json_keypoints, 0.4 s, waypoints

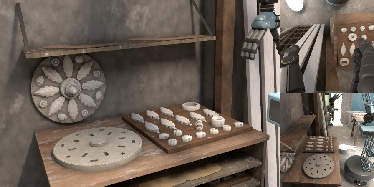R 623 -143 339, 0 0 -100, 0 100 0, 152, tips 0 -92 176, 30 90 178, 0 90 178, -30 90 178. Base. Camera -449 801 541, 91 -30 -27, -33 -94 -5
{"arm": {"points": [622.9, -143.5, 459.3, 622.7, -229.5, 339.2, 622.5, -57.2, 339.4], "thumb": [0.0, -92.4, 176.0], "index": [30.3, 90.1, 178.2], "middle": [0.0, 90.1, 178.2], "ring": [-30.3, 90.1, 178.2]}, "base": [0.0, 0.0, 0.000]}

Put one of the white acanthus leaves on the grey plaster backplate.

{"arm": {"points": [621.9, -144.1, 459.9, 621.9, -230.2, 339.8, 621.9, -57.9, 339.9]}, "base": [-109.3, -7.7, 0.147]}
